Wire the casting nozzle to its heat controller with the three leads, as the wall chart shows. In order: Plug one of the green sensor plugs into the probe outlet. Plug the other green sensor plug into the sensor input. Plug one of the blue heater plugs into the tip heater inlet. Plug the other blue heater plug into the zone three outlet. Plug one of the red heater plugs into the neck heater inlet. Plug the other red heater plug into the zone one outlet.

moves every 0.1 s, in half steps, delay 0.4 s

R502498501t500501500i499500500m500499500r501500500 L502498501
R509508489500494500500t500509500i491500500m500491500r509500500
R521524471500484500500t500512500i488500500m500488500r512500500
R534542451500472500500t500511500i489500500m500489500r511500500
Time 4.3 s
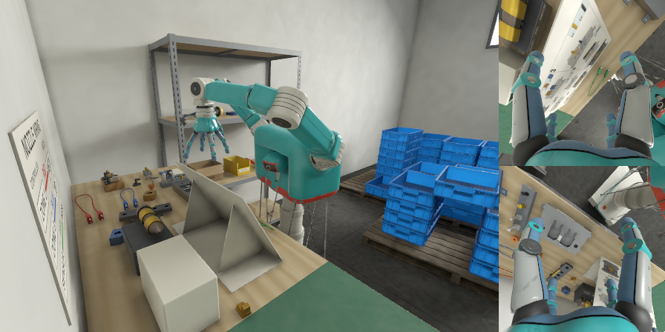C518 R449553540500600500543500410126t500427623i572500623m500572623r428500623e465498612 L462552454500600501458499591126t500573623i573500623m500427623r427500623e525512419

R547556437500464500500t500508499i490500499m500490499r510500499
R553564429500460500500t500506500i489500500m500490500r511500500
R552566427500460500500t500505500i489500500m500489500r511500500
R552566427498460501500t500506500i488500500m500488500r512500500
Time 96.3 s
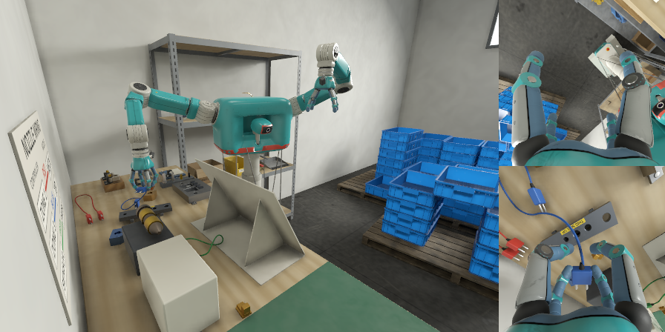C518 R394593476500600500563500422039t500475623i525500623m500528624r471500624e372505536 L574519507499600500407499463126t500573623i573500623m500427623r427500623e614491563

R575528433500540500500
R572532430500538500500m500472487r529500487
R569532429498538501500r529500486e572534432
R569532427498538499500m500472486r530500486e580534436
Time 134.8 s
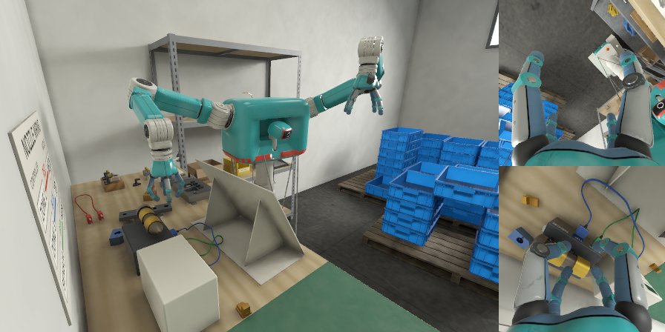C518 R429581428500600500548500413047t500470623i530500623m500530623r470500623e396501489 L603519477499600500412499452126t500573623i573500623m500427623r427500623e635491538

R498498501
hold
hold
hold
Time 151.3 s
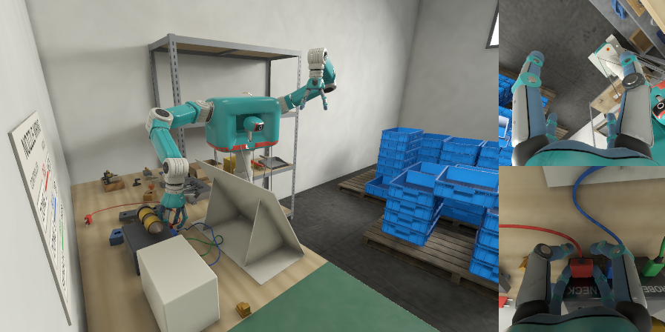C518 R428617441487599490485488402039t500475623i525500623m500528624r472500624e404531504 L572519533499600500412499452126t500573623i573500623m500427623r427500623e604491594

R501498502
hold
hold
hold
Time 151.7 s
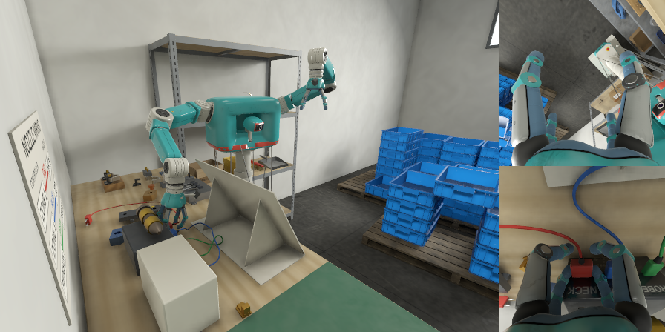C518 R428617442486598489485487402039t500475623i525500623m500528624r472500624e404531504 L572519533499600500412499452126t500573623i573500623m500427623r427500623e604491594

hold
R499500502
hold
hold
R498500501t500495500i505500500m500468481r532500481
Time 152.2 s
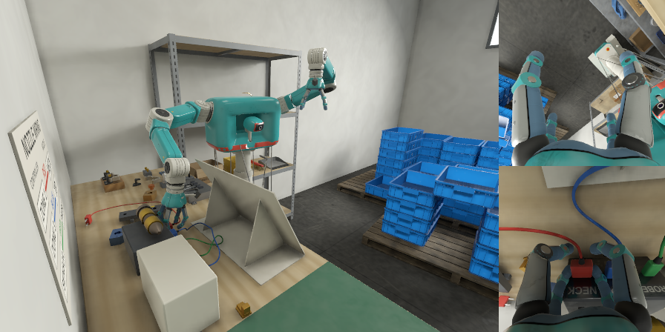C518 R428617442486598489484487402039t500475623i525500623m500528624r472500624e404531504 L572519533499600500412499452126t500573623i573500623m500427623r427500623e604491594

R498498499t500487500i513500500m500476486r524500486
Rt500479500i521500500m500486490r514500490
Rt500480500i521500500m500493494r508500494
Rm500496496r504500496
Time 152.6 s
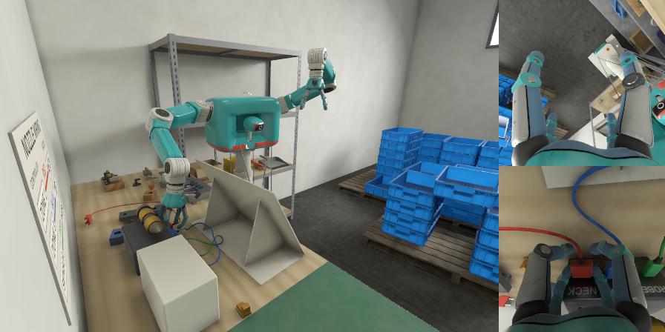C518 R428617442485598489484487402039t500475623i525500623m500528624r472500624e404531504 L572519533499600500412499452126t500573623i573500623m500427623r427500623e604491594

R498496501t500505500i496500500m500488494r513500494
Ri492500500m500489495r512500495
Rm500490497r511500497
Rm500492498r509500498
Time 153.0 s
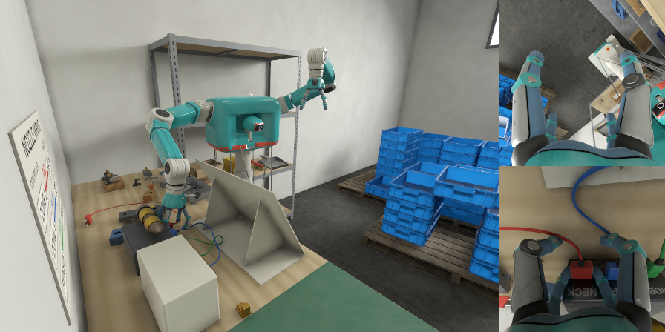C518 R428617442486598490484487402061t500454623i545500623m500529620r471500621e404532504 L572519533499600500412499452126t500573623i573500623m500427623r427500623e604491594

Rm500494499r507500499
Rm500495500r506500500
Rm500497500r504500500
Rm500499501r503500500
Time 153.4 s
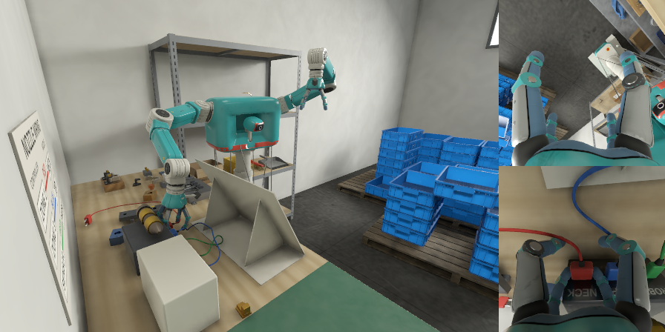C518 R428617442486598489484487402054t500461623i539500623m500529620r471500620e404532504 L572519533499600500412499452126t500573623i573500623m500427623r427500623e604491594

Rm500500501r501500500
R500496500t500497500i503500500m500505501r496500501
Rm500507501r494500501
R501496502m500508501r492500501
Rm500509501r492500501
Rm500508501
Rm500508500r496500500
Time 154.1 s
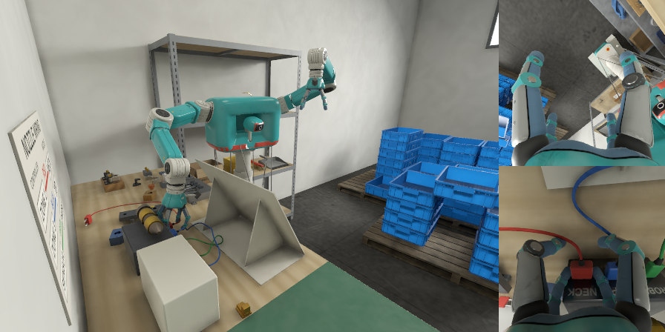C518 R428617442486598489484487402057t500461623i539500623m500531622r469500622e404531504 L572519533499600500412499452126t500573623i573500623m500427623r427500623e604491594

Rm500508500
R505496505503498497500m500508500
R513494511507496490500m500509500
R521492517509496487500t500509500i492500500m500491500r509500500
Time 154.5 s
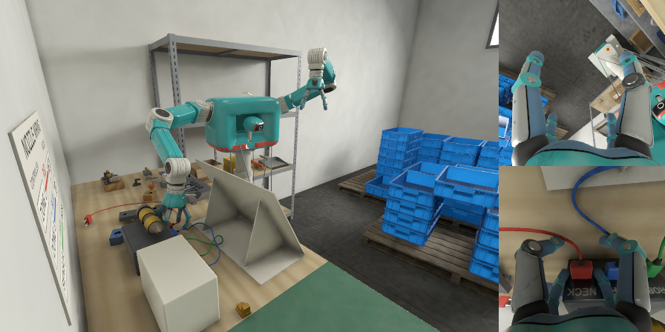C518 R428617442486598489484487402065t500459623i541500623m500537623r461500623e404531504 L572519533499600500412499452126t500573623i573500623m500427623r427500623e604491594

R531490521t500512500i488500500m500488500r512500500
R526490520t500512500i488500500r512500500
R510490512t500508500i487500500m500488500r512500500e498488501
R498494507t500505500i494500500m500495500r505500500e498492501
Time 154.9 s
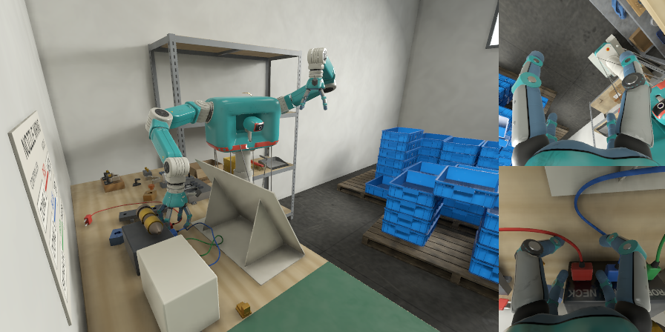C518 R430616443490599492485491402070t500459623i541500623m500543623r459500623e404531505 L572519533499600500412499452126t500573623i573500623m500427623r427500623e604491594

Rt500504500i494500500m500495500r505500500e500496500
Rt500504498i494500498m500495498r505500498
Rt500512495i483500493m500483493r517500493
Rt500503499i495500499m500496499r504500499
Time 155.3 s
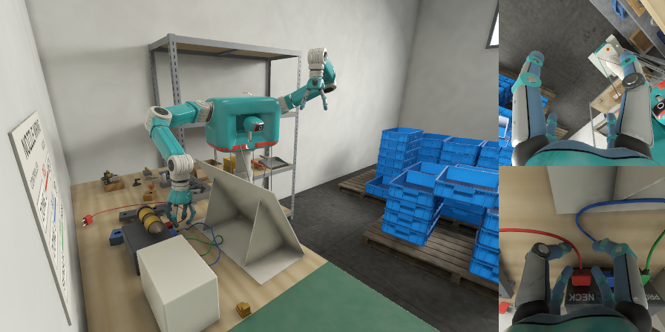C518 R434615446492599494486493401043t500472623i528500624m500529623r472500623e403530505 L572519533499600500412499452126t500573623i573500623m500427623r427500623e604491594

Rt500508497i489500495m500489496r510500496
Rt500495503i508500504m500507504r492500504
Ri508500503m500506503r493500503
R501496502
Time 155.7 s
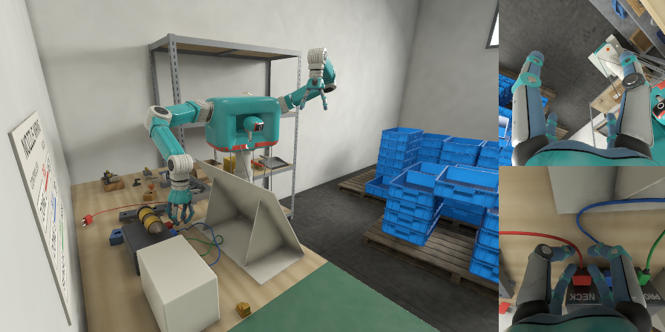C518 R434615446492599494486493401024t500481621i517500620m500519620r482500620e403529505 L572519533499600500412499452126t500573623i573500623m500427623r427500623e604491594

R501494502
Rt500499500
R498496501
hold
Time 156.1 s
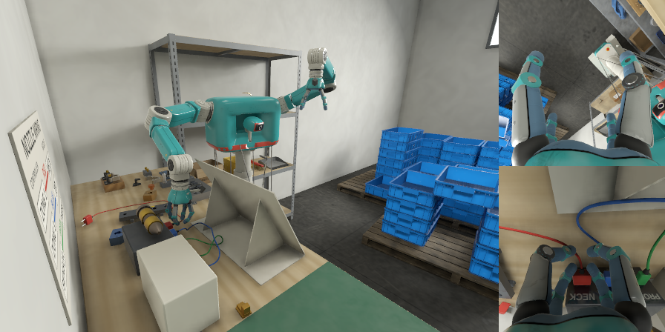C518 R434615446492599494486493401030t500478623i521500623m500522623r479500622e403529505 L572519533499600500412499452126t500573623i573500623m500427623r427500623e604491594

hold
hold
R498504501
R496510499
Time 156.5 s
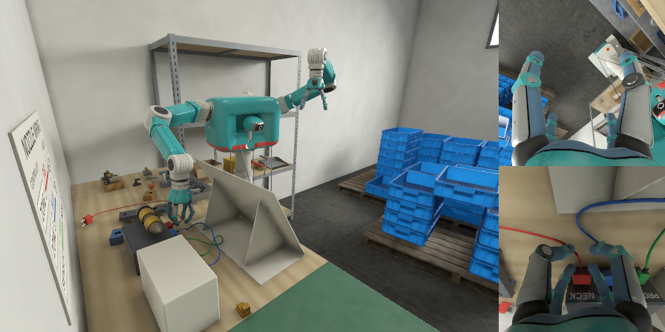C518 R434615446492599494486493401033t500477623i523500623m500523623r477500623e403529505 L572519533499600500412499452126t500573623i573500623m500427623r427500623e604491594

R493508498
R491504496
R488500495
R484500496
R480500495
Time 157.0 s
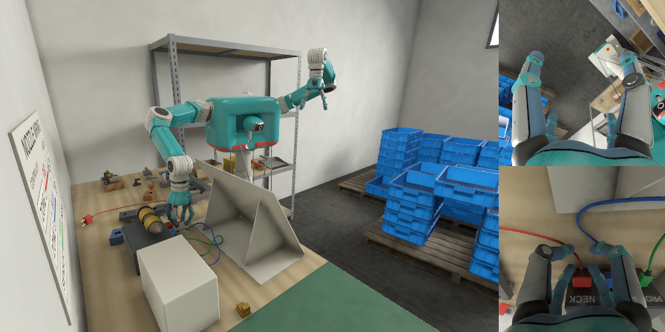C518 R433616446492599494486493401033t500476623i523500623m500523623r477500623e403530505 L572519533499600500412499452126t500573623i573500623m500427623r427500623e604491594

R475500492
R469500492
R464500489m500503501r498500501
Rm500504501
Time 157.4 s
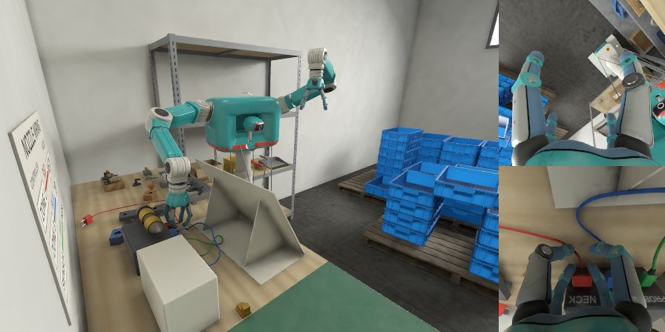C518 R432617445492600494486493401032t500476623i523500623m500522623r477500623e403531505 L572519533499600500412499452126t500573623i573500623m500427623r427500623e604491594

hold
Rm500505501r497500501
hold
R466498489m500506502
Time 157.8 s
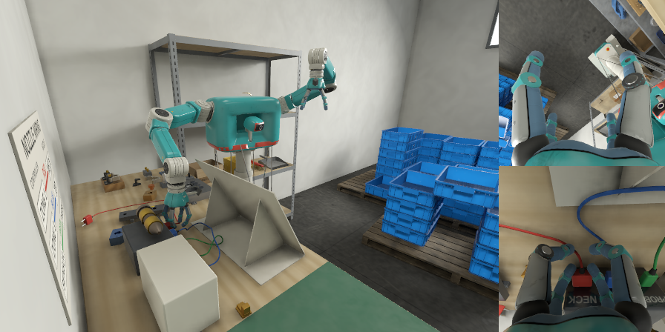C518 R431617445493600494487494401031t500476623i523500623m500521622r478500622e403532505 L573519534499600500412499452126t500573623i573500623m500427623r427500623e604491594

R463496487m500507502r496500502
R466496491
Rm500507502
Rr495500501
Rm500508502
Rr494500501
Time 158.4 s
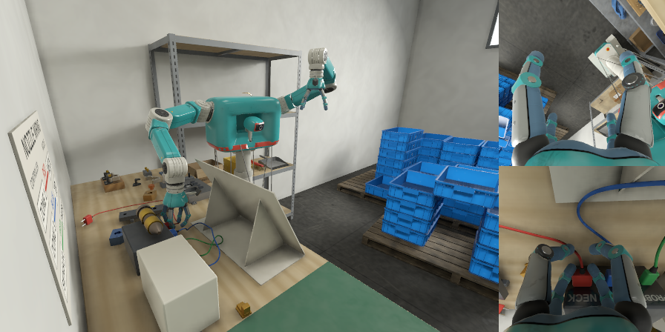C518 R430617444493600494488494401032t500476623i523500623m500522622r478500623e403532505 L572519533499600500412499452126t500573623i573500623m500427623r427500623e604491594

Rm500509502
R478498496
R489498499m500509503r494500502
R501496504m500510503r494500502
R508492508
R508492506
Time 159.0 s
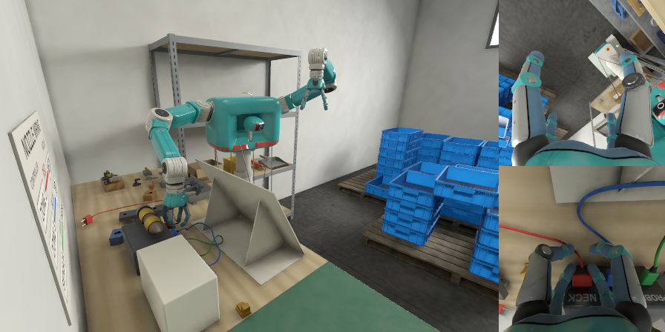C518 R430617444493600495488494401032t500476623i523500623m500522622r478500623e403532505 L573519534499600500412499452126t500573623i573500623m500427623r427500623e604491594

R505494505m500501500r502500499
Rm500495498r504500498
Rm500493498r504500499
R498492501
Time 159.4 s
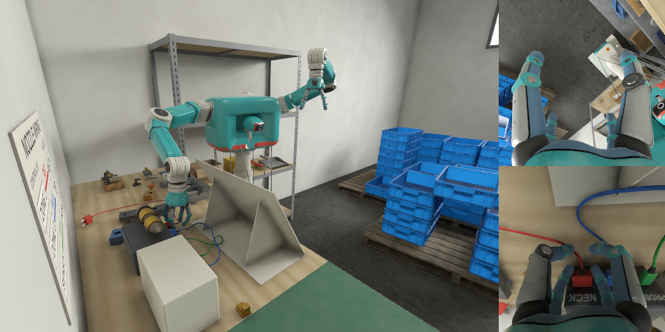C518 R432616445492599494486493401040t500476623i523500623m500530625r472500625e403531505 L572519533499600500412499452126t500573623i573500623m500427623r427500623e604491594

R501472502
R500448506500498500500t500495500i505500500m500502500r496500500
R485436527503494497500t500493500i507500500m500506500r494500500
R466434551507488494500e437446534
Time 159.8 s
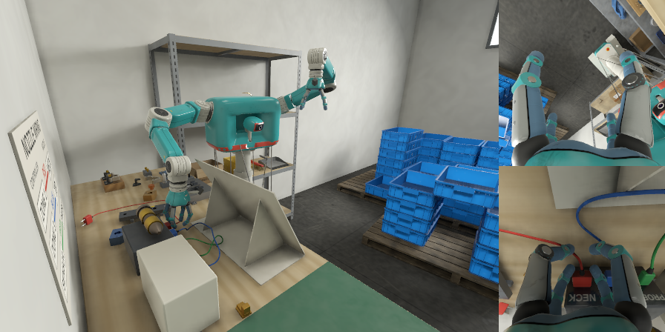C518 R432616445492599494486493401036t500476623i523500623m500526624r475500623e403531505 L572519533499600500412499452126t500573623i573500623m500427623r427500623e604491594

R446446567507482490500e424448546
R432458575509478489500
R419472568508476492500
R408482557505476496500
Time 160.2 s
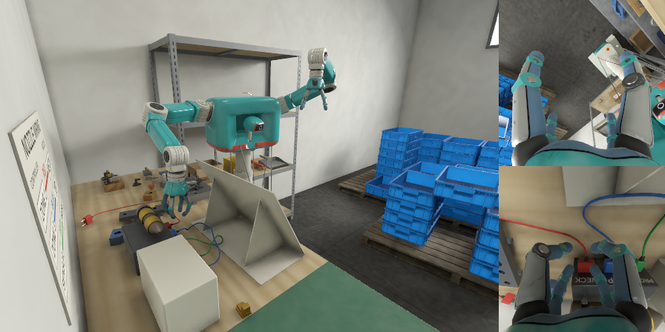C518 R430606449493600495489494401043t500471623i528500623m500528624r472500623e398525507 L572519533499600500412499452126t500573623i573500623m500427623r427500623e604491594

R399492547502476499500
R395498540500478500500
R393500534500478500500
R391500535500478500500
